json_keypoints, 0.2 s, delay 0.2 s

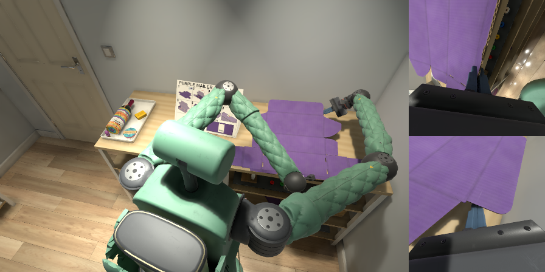R 976 -372 928, -13 73 -67, 47 64 61, 0. L 503 -278 878, 65 14 -75, -73 -17 -66, 3. Base. Camera -230 -231 1902, 59 33 -74, 42 -90 -7
{"right": {"points": [991.5, -459.5, 1008.3, 971.7, -378.3, 921.6, 981.1, -365.5, 933.7]}, "left": {"points": [425.4, -294.1, 968.2, 494.7, -279.7, 870.6, 511.6, -275.8, 885.9]}, "base": [0.0, 0.0, 0.000]}

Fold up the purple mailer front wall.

{"right": {"points": [980.2, -451.4, 1037.8, 956.7, -370.1, 952.2, 967.1, -357.4, 963.8]}, "left": {"points": [432.0, -296.3, 971.5, 499.8, -280.3, 873.2, 514.6, -276.7, 886.1]}, "base": [0.1, 0.0, 0.000]}
